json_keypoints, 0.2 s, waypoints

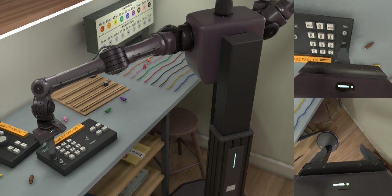R 326 -398 327, 0 0 -100, 0 -100 0, 110. L -26 770 78, 0 1 -100, -54 84 1, 0. Base. Camera -1244 736 1038, 81 -25 -53, -31 -95 -3
{"right": {"points": [326.1, -398.2, 447.1, 325.7, -332.7, 327.4, 325.7, -462.7, 326.8]}, "left": {"points": [-26.0, 768.5, 197.7, -31.4, 778.4, 77.8, -20.6, 761.6, 77.6]}, "base": [0.0, 0.0, 0.000]}

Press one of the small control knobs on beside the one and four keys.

{"right": {"points": [325.9, -396.0, 448.4, 325.7, -331.0, 328.5, 325.7, -461.0, 328.4]}, "left": {"points": [-27.3, 768.0, 189.8, -31.1, 777.0, 69.8, -20.4, 760.1, 69.8]}, "base": [-0.3, 0.1, 0.000]}
